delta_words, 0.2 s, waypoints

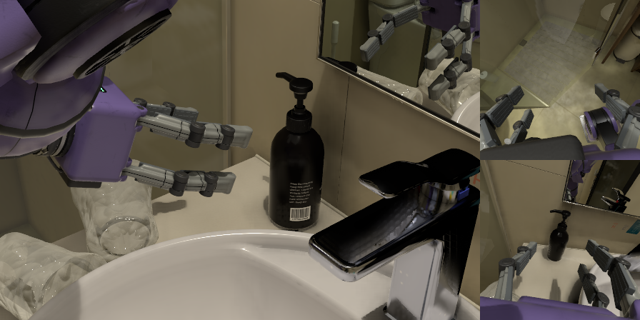R -36 409 667, 80 37 46, 50 -1 -86, 92. L -749 696 335, 8 75 66, 99 2 -15, 128. Camera 1365, 0 55 84, 100 0 0

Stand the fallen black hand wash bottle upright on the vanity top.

R left 3 up 3 near 1 tipaway 0 L right 0
